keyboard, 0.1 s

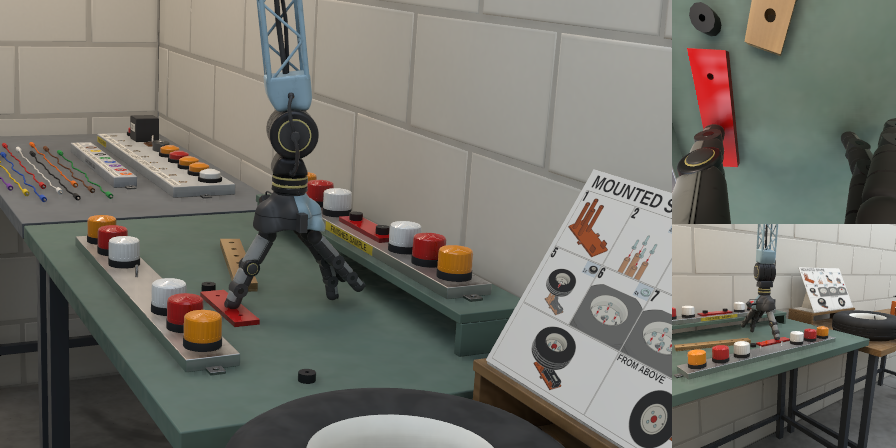R -60 569 1809, -1 100 -1, 90 1 43, 152, tips 0 -93 176, 30 125 157, 0 90 178, -30 125 157. Camera 1448, 1 24 97, 100 -5 0

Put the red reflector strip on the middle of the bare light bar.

> d3 w1
